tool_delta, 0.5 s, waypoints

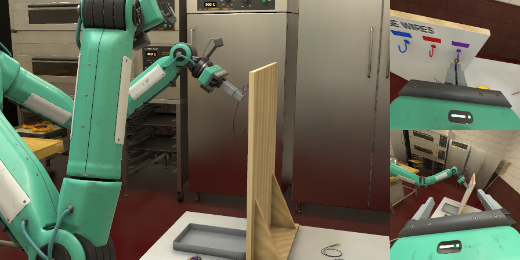R -99 8 961, 13 14 98, 91 -42 -6, 110. L 129 201 1412, 78 56 -26, -33 1 -95, 4. Camera 725, 0 21 98, 100 1 0

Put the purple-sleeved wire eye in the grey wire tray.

R500500500500500500500 L504500488500463500501
